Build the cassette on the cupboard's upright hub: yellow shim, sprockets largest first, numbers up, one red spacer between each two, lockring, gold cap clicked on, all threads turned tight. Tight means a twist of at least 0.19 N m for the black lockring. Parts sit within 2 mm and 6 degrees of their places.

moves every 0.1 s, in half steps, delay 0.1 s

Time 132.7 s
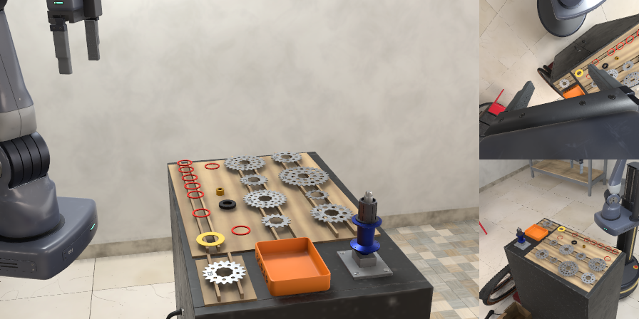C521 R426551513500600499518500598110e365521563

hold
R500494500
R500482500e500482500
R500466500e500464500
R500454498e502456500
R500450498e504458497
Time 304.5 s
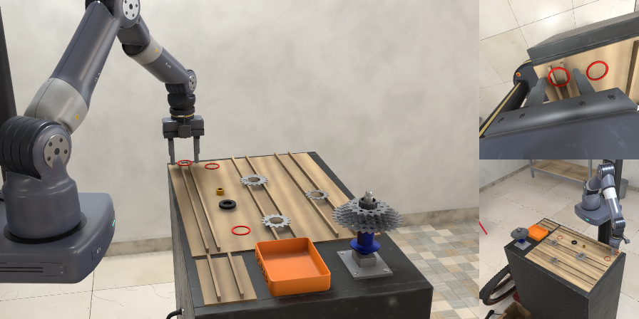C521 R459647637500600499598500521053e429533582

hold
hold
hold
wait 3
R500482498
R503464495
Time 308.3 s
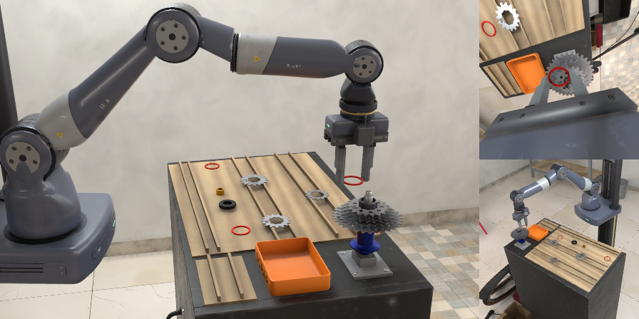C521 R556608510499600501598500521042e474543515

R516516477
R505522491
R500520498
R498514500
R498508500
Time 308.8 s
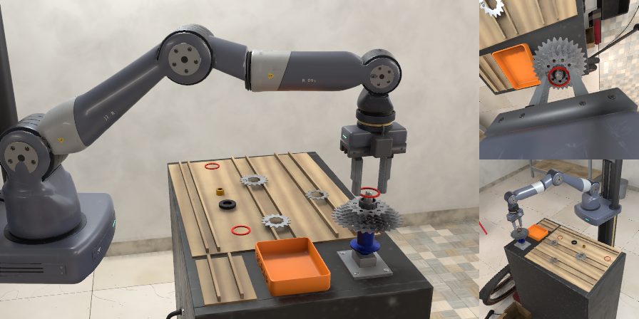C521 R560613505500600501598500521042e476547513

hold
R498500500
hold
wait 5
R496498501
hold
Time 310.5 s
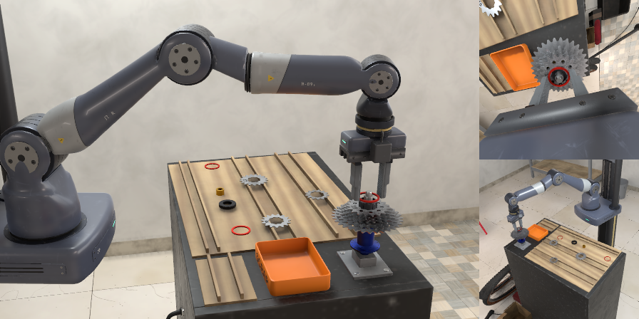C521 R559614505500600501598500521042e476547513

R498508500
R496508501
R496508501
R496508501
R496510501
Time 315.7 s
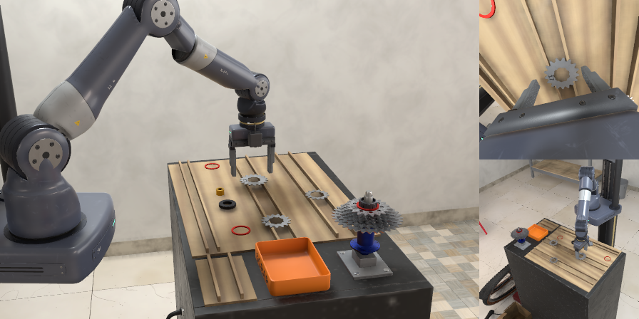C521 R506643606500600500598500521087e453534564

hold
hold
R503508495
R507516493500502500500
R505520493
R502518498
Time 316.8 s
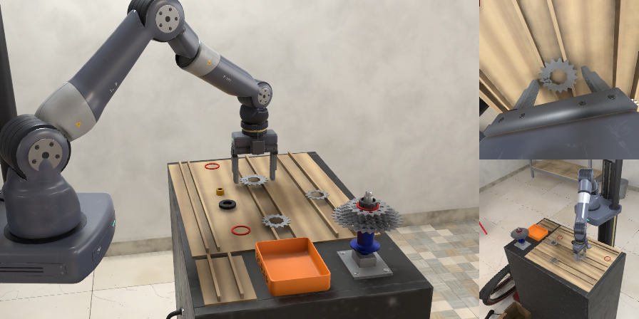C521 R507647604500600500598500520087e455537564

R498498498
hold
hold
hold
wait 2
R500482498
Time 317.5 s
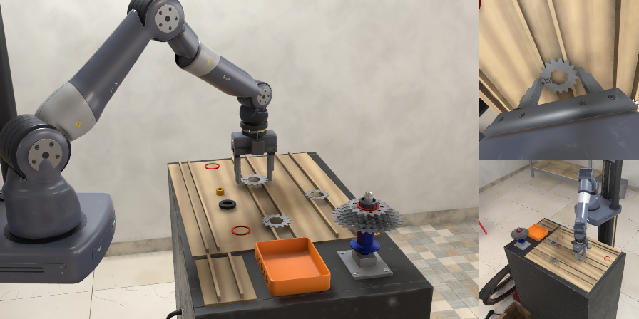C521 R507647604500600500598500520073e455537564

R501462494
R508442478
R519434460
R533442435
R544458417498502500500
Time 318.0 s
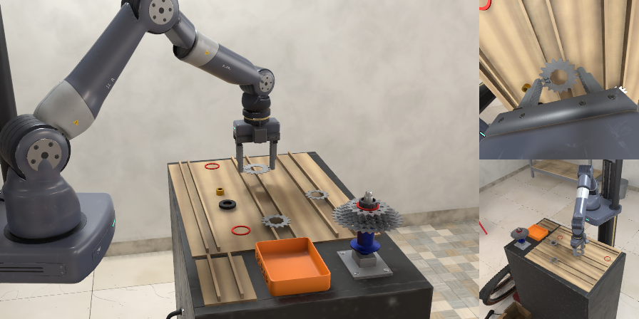C521 R511635598500600501598500520073e452530557

R547468408
R549468408
R548468406
R548470406
R548470406
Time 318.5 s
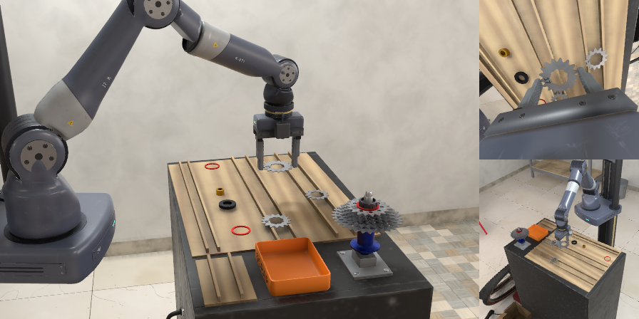C521 R523626574500600500598500519073e456527544

R548470406500502498500
R547470408
R547470408
R548470406
R550470406500502500500
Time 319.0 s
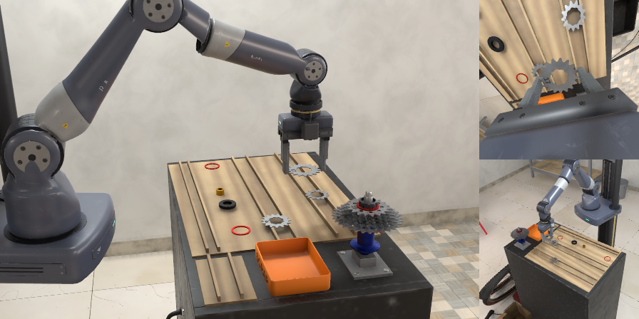C521 R535619551500600500598500518073e460528535

R548472406
R548472406
R547472408
R546472406
R547474408
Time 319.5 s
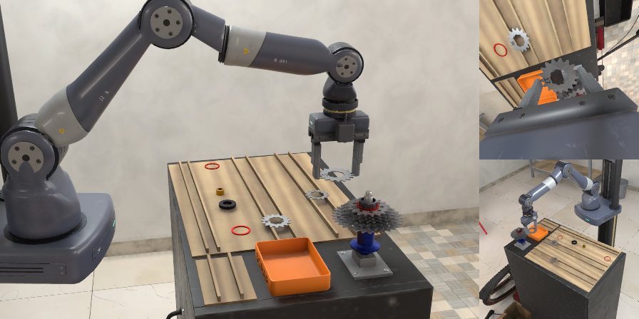C521 R549612526500600500599500517073e467534523

R543478413
R533494433
R521510458
R511520480
R503522491
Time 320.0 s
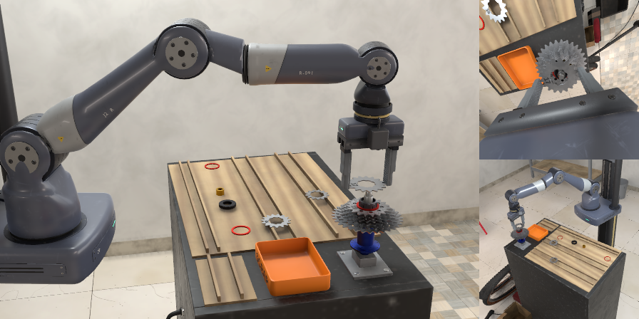C521 R559609506500600500599500517073e475545514

R498518498
R496512501
R498508500
R498504500
hold
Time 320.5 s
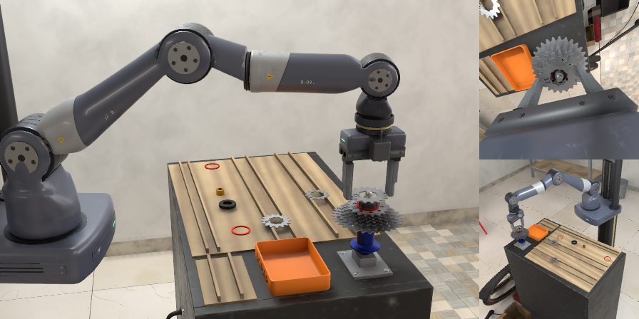C521 R559614505500600500599500517073e476547514

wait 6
R498498500
hold
hold
hold
R498500498
R498502498
R498504498
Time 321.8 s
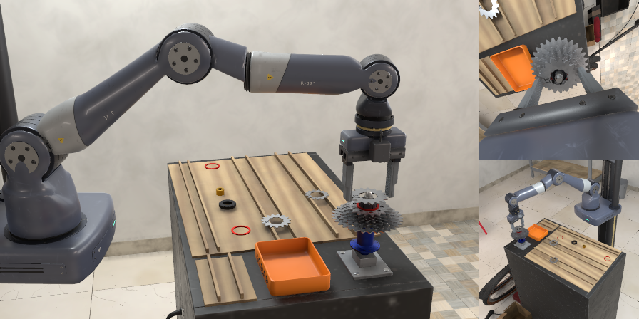C521 R559614505500600500599500517073e476547514

R498506500
R498508500
R498506500
R498506498
R498508500
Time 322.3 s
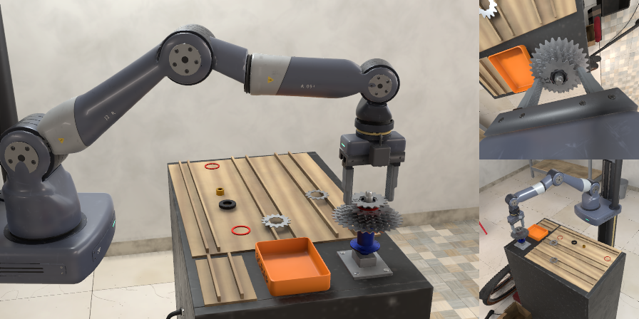C521 R559616505500600499599500517073e476547514

R498510500
R498506500
R498504500
hold
hold
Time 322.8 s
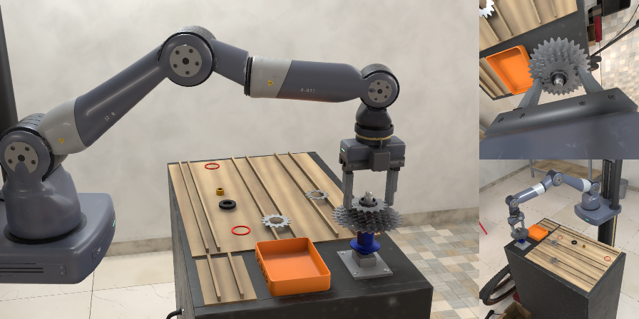C521 R560618505500600499599500517073e476548514

hold
R496498501500500500514
hold
hold
hold
hold
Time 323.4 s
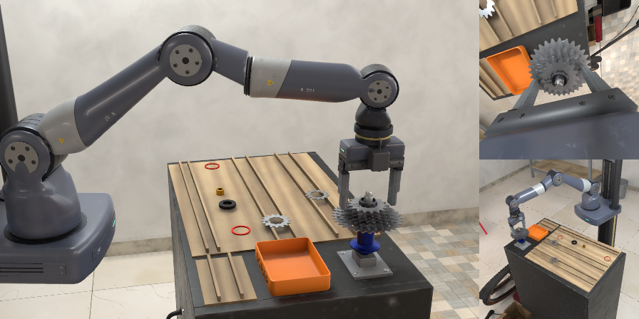C521 R559618505500600499599500517087e476547514

hold
R500480498
R496464501
R483452507
R465450518
R439470533
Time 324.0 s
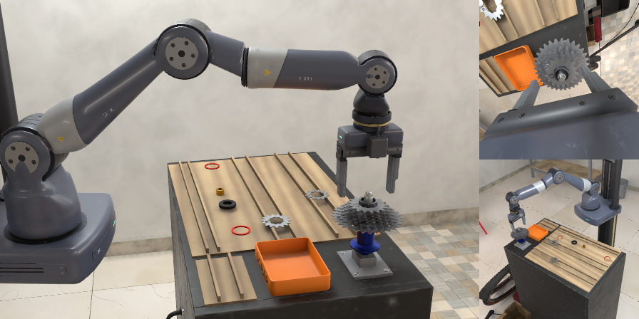C521 R556610507500600499599500517087e473541515

R415496546
R404510552500498500500
R402516552500498500469
R404526552
R406536551500498502500
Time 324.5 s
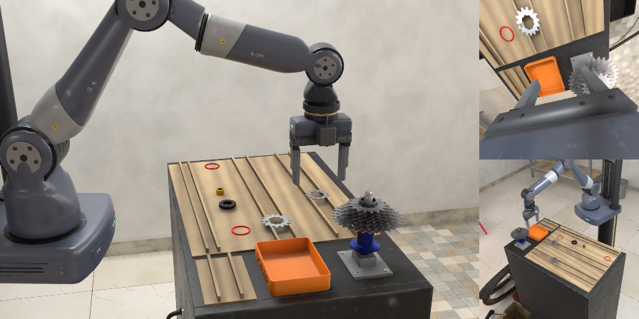C521 R532613521501600499598499518074e454522521

R409544549
R411552546
R413556546
R417556545502498500500
R418560543
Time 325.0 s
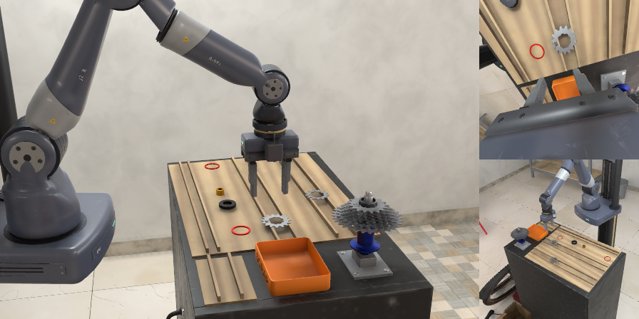C521 R509627534501600500598500520056e445515527

R425564538
R448564528
R470560515
R487544504
R494526501
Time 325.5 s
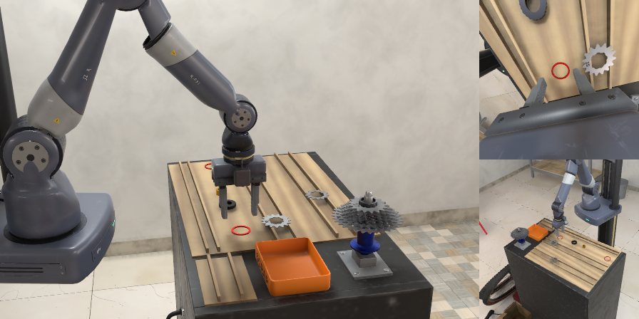C521 R497643541500600500598500520056e448518531

R498514498
R500506498
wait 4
R498500498
hold
hold
hold
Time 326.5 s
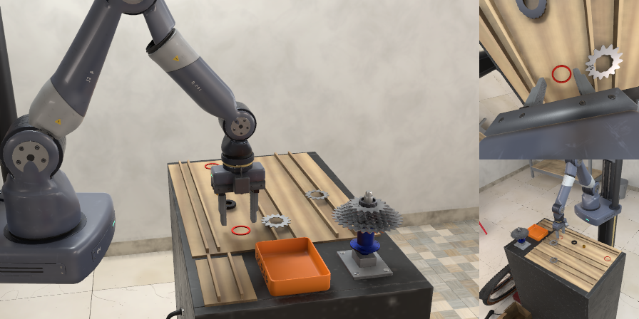C521 R497645541500600500598500520056e449519531

R502504498500498500500
R504508497
R503514495
R503518495
R501518496
R500514498
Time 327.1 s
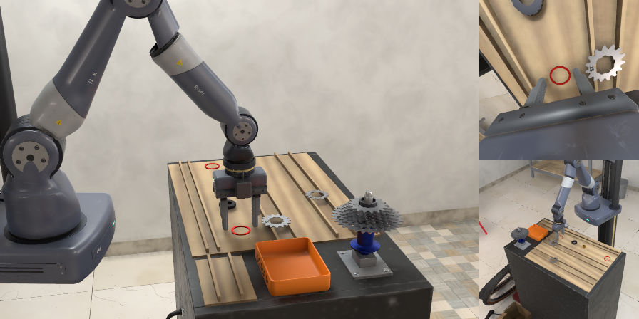C521 R498649541500600500598500521056e453521532

R498506498500498500500
hold
hold
R500500500500500502476
hold
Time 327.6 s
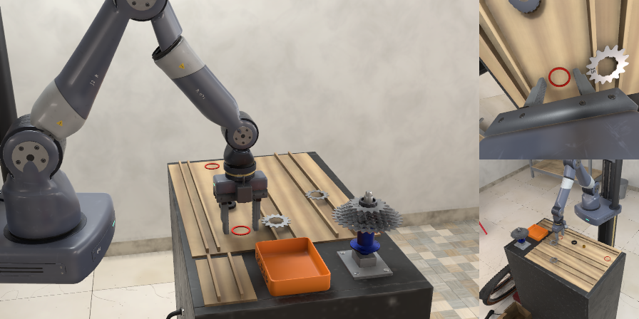C521 R498650540500600500598500521055e453522532

R498500498
hold
hold
hold
R498484498
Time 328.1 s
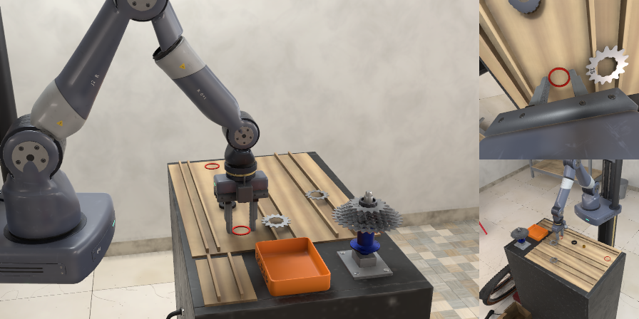C521 R499650540500600500598500522041e453522532

R502466498
R513442492
R527428483
R548426471
R566432462
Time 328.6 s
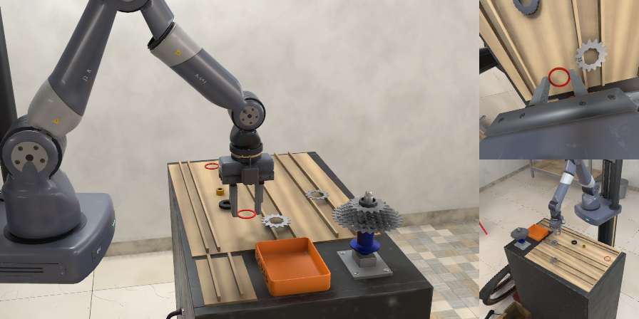C521 R505635537500600500598500522041e447517528

R575440456
R577442454
R577444454
R579444453
R579446453
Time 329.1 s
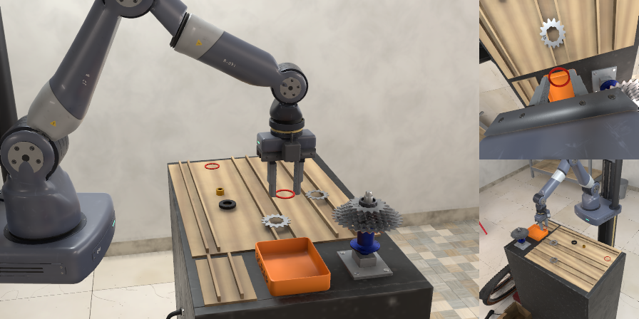C521 R526619525499600500598501521041e453520523

R581452451500500498500
R585460450
R589468450
R587474450
R585480450
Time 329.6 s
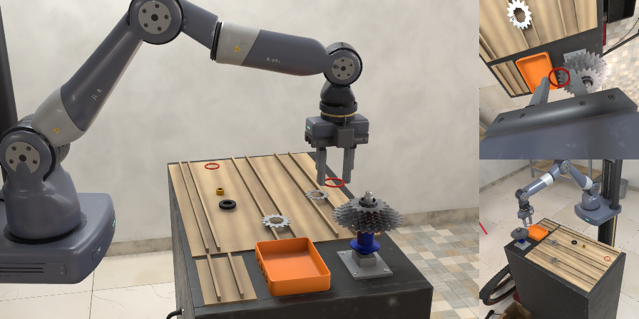C521 R549609511499600500598501521041e467534517

R566496460
R541514477
R518520489
R505522495
R500516500
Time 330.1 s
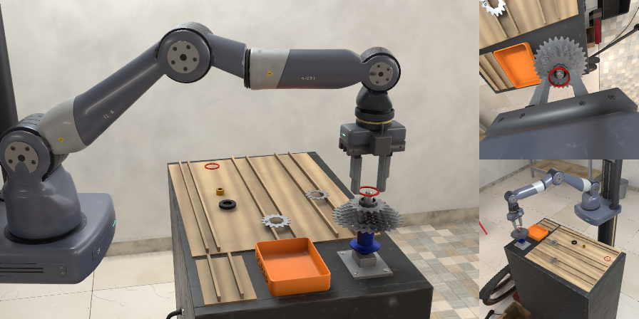C521 R559611505500600500598500521041e475546513

R498512500
R498508500
hold
hold
hold
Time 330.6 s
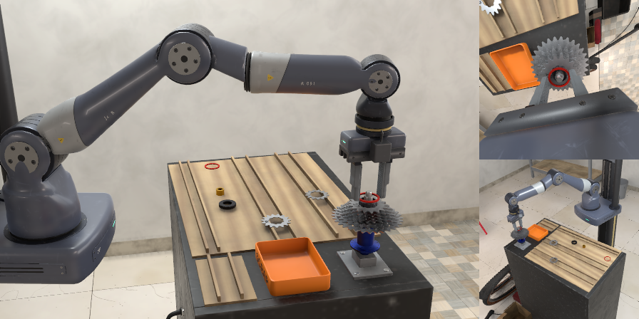C521 R559614505500600500598500521041e476547513

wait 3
R498500500
R498502502
R498504502
R498504500
R498504500
R498506500
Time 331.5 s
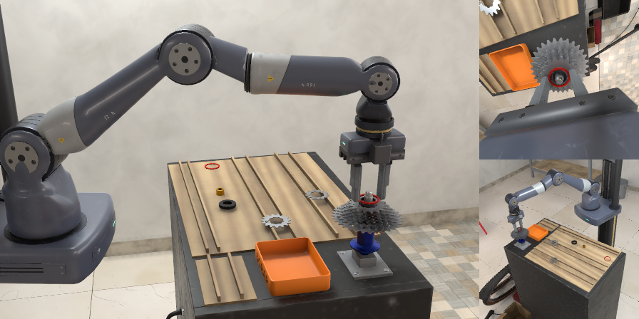C521 R559615505500600500598500521041e476547514

R498508500
R498510498
R498508498
hold
hold
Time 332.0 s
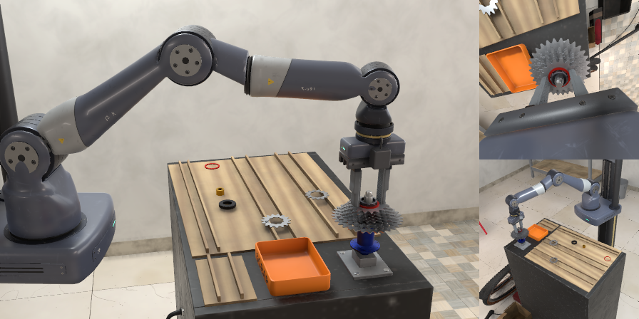C521 R559617505500600500598500521041e476547514

hold
R498498500500500500515
hold
hold
R498498498
hold
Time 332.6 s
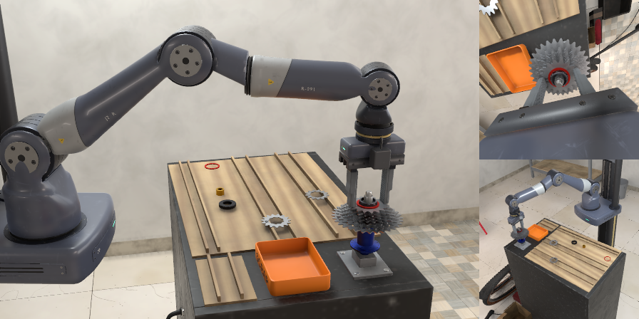C521 R559617506500600500598500521056e476548514

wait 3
R498482500
R496464501
R482454513
R466458528
R446476550
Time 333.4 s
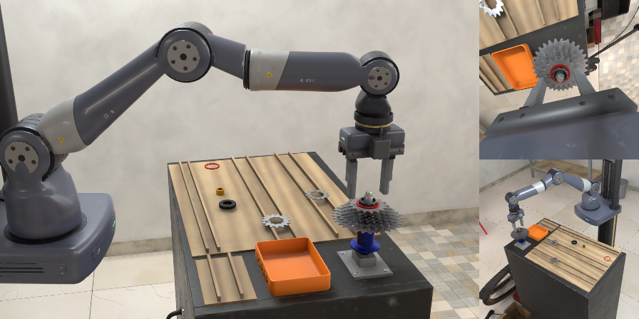C521 R558612507500600500598500521056e475544514

R428500566
R420512573500502500500
R418518574500502500523
R421530571
R425544568
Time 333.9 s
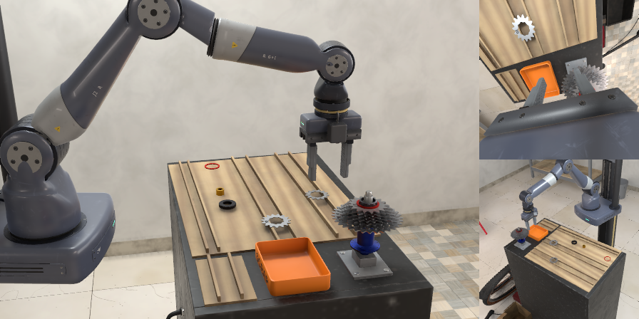C521 R538612526500600500598500521062e458525524

R430554561
R433564559
R438570554
R448572548
R463568531
